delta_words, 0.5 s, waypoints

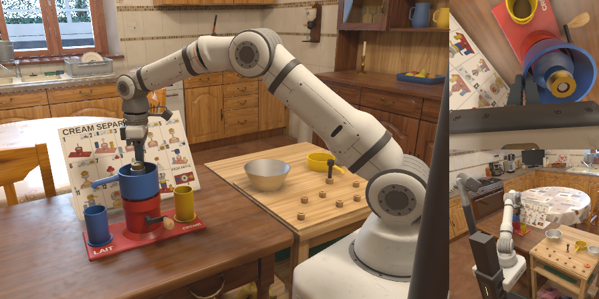R -252 388 986, -2 100 -1, 9 -1 -100, 4. Base. Camera 582, -1 33 94, 100 3 0

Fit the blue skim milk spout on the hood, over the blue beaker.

R down 9 near 1 tipaway 0 close 4
